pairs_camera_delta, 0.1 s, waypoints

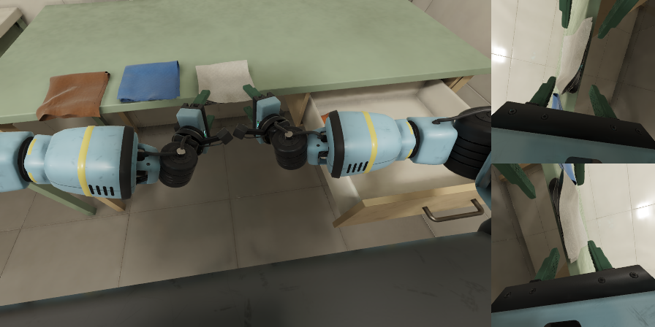R 7 -173 546, -42 -68 60, -2 -65 -76, 55. L -101 -150 534, 17 -74 66, 4 67 74, 64. Base. Head -8 58. Camera 1180, 0 -53 -85

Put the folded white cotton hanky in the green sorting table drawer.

R: position x=-2 y=-8 z=+5 rotation rx=-0.5 ry=-0.1 rz=-0.2 | L: position x=-2 y=-10 z=+6 rotation rx=-0.6 ry=+0.3 rz=+0.5 | base forward=+0 left=+0 turn_left=+0.0 | head pan=+0.1 tilt=-0.1
